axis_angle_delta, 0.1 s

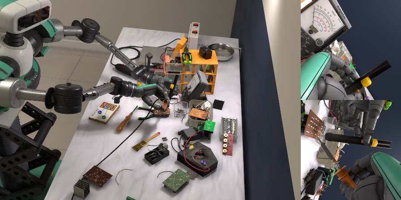R 675 59 119, 79 -44 -42, 52 84 11, 10, tips 25 40 122, 21 69 127, 3 63 127, -13 57 122, -27 58 110. L 696 171 125, 35 -93 14, -92 -31 25, 20, tips 15 -27 124, 24 -62 126, 6 -62 126, -10 -40 64, -21 -39 57. Base. Camera 787 -1329 1181, -10 80 -59, 99 15 4

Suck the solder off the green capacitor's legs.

right position: 0.1 0.1 -0.5; rotation: -0.51 -0.56 0.65 0.1; gripper: 0.0; thumb: -0.2 1.9 -0.8; index: -0.1 -1.6 -0.4; middle: 0.0 -0.2 -0.1; ring: 0.0 -0.1 0.0; little: 0.0 0.0 0.0
left position: -0.3 0.1 -0.4; gripper: 1.6; thumb: 0.1 -0.2 0.0; index: 0.0 0.1 0.0; middle: 0.0 0.0 -0.1; ring: 0.0 0.0 0.0; little: 0.0 0.0 0.0
